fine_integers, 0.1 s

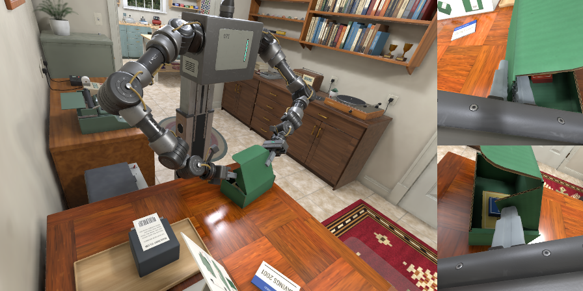R 450 -233 123, 19 88 -43, 86 6 50, 0. L 480 -62 134, 27 -85 -45, -86 0 -51, 8. Base. Camera 874 -783 668, -59 62 -52, 66 74 13
44996,-23325,12252,-13286,-19559,-13856,0,47998,-6165,13403,14397,-19498,14110,838,0,0,0

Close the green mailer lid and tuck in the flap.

44303,-23462,10457,-12097,-20863,-16085,0,46476,-6406,12123,13358,-21112,16246,444,1,-1,-3
